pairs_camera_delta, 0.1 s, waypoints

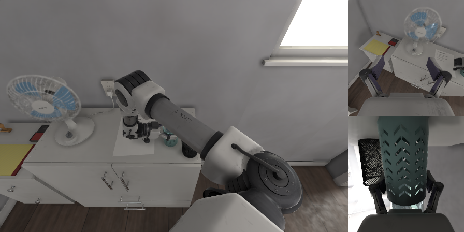R -4 75 808, 91 6 41, -25 -71 66, 78. L -551 106 329, -32 -33 89, 92 -32 21, 96. Camera 727, 0 -69 -73

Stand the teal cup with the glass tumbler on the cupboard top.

R: position x=+0 y=+1 z=-1 rotation rx=-0.7 ry=-0.6 rz=+0.2 grip=+18 | L: position x=-1 y=+0 z=+0 rotation rx=+0.0 ry=+0.0 rz=+0.0
